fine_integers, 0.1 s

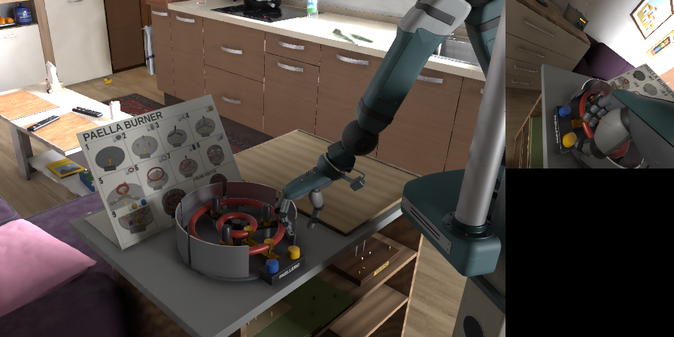R 172 415 124, 0 0 -100, 30 95 0, 32, tips 15 23 124, 24 71 125, 6 71 125. Base. Camera -710 750 751, 86 -22 -46, -24 -97 1
17221,41531,12448,-4724,-31037,-7,3240,1461,2334,12385,2406,7085,12540,643,7062,12513,0,0,0

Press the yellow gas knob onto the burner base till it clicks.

16505,41127,15866,-4507,-31082,-11,4416,1463,1654,12386,2406,7682,12540,643,7659,12513,-1,1,1
